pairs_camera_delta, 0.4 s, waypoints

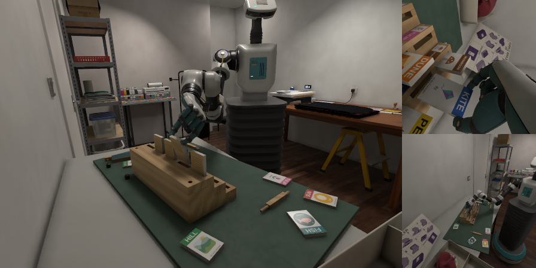R -63 10 599, -57 78 -24, 66 26 -70, 35, tips 16 11 124, 15 77 125, 6 45 63, -10 43 56, -22 41 51. Base. Camera 387, -4 -96 -29

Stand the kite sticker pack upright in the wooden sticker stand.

position x=+1 y=+5 z=-2 rotation rx=+3.6 ry=-1.4 rz=+0.2 grip=-15 thumb thumb_x=+1 thumb_y=+16 thumb_z=-2 index index_x=+1 index_y=-15 index_z=-3 middle middle_x=+0 middle_y=-1 middle_z=+0 ring ring_x=+0 ring_y=+0 ring_z=+0 little little_x=+1 little_y=-1 little_z=+1 | base forward=+0 left=+0 turn_left=+0.0
